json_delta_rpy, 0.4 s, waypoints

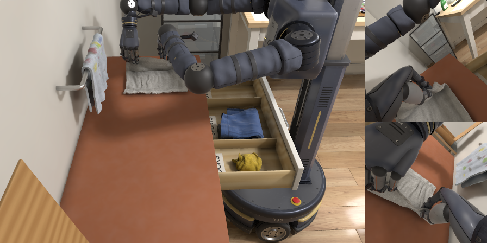R 648 -88 818, 0 -9 -100, -8 99 -9, 0, tips 16 39 125, 22 52 126, 8 51 126, -13 47 121, -28 49 110. L 497 -105 818, 2 -15 -99, -9 98 -15, 0, tips 14 -37 124, 21 -51 126, 5 -50 126, -13 -47 122, -28 -49 110. Base. Camera 406 1213 1550, 2 -77 -63, -100 -3 0

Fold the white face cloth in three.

{"right": {"position": {"x": -1.3, "y": 18.4, "z": -7.7}, "rotation": {"roll": -3.2, "pitch": -0.6, "yaw": -0.4}, "thumb": {"thumb_x": 5.2, "thumb_y": 43.6, "thumb_z": -26.4}, "index": {"index_x": -3.1, "index_y": -26.5, "index_z": -13.9}, "middle": {"middle_x": -3.3, "middle_y": -12.5, "middle_z": -6.9}, "ring": {"ring_x": 0.0, "ring_y": -0.1, "ring_z": 0.0}, "little": {"little_x": 0.2, "little_y": 0.8, "little_z": 0.0}}, "left": {"position": {"x": -5.5, "y": 21.3, "z": -7.4}, "rotation": {"roll": -7.4, "pitch": -0.4, "yaw": -0.5}, "thumb": {"thumb_x": 7.0, "thumb_y": -41.0, "thumb_z": -23.3}, "index": {"index_x": -2.8, "index_y": 25.7, "index_z": -12.9}, "middle": {"middle_x": -0.1, "middle_y": 13.2, "middle_z": -7.3}, "ring": {"ring_x": 0.0, "ring_y": 0.1, "ring_z": 0.0}, "little": {"little_x": 0.1, "little_y": 0.0, "little_z": 0.0}}, "base": {"forward": -0.1, "left": 0.0, "turn_left": 0.0}}
